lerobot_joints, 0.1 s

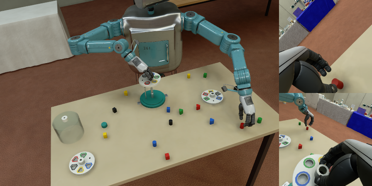R joints 105 44 -87 119 81 -53 58, 466 -35 201, -20 35 -92, 86 51 1, 22, tips 16 28 124, 24 65 125, 7 65 125. L joints 86 44 -77 54 63 -52 29, 702 425 54, 0 0 -100, -97 -24 0, 30, tips 15 -24 125, 24 -69 125, 7 -69 125. Torso joints 234. Base. Camera 1497 9 941, -77 -8 -64, -2 99 -10
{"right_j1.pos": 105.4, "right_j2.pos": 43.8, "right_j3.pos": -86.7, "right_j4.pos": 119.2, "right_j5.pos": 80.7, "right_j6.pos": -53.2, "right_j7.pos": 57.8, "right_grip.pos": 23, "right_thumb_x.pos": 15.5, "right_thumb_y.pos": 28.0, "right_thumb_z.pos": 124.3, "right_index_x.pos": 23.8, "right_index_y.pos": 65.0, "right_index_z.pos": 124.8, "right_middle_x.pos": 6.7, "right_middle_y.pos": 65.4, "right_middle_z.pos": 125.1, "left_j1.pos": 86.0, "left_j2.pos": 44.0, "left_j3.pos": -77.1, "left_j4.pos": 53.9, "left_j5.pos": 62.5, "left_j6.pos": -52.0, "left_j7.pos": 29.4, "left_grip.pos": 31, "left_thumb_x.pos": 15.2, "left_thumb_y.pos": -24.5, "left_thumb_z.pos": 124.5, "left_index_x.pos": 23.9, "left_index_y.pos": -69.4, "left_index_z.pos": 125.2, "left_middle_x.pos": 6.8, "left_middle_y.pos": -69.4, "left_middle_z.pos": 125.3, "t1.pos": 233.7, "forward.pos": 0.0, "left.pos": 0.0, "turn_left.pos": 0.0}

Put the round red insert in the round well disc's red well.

{"right_j1.pos": 104.6, "right_j2.pos": 44.0, "right_j3.pos": -87.0, "right_j4.pos": 121.3, "right_j5.pos": 83.9, "right_j6.pos": -51.8, "right_j7.pos": 52.7, "right_grip.pos": 8, "right_thumb_x.pos": 17.6, "right_thumb_y.pos": 53.2, "right_thumb_z.pos": 115.4, "right_index_x.pos": 22.6, "right_index_y.pos": 54.3, "right_index_z.pos": 121.2, "right_middle_x.pos": 6.0, "right_middle_y.pos": 51.7, "right_middle_z.pos": 119.5, "left_j1.pos": 85.9, "left_j2.pos": 43.8, "left_j3.pos": -77.1, "left_j4.pos": 53.6, "left_j5.pos": 62.6, "left_j6.pos": -51.8, "left_j7.pos": 29.3, "left_grip.pos": 31, "left_thumb_x.pos": 15.3, "left_thumb_y.pos": -25.4, "left_thumb_z.pos": 124.0, "left_index_x.pos": 23.9, "left_index_y.pos": -69.3, "left_index_z.pos": 125.1, "left_middle_x.pos": 6.9, "left_middle_y.pos": -69.5, "left_middle_z.pos": 125.4, "t1.pos": 234.5, "forward.pos": 0.0, "left.pos": 0.0, "turn_left.pos": 0.0}
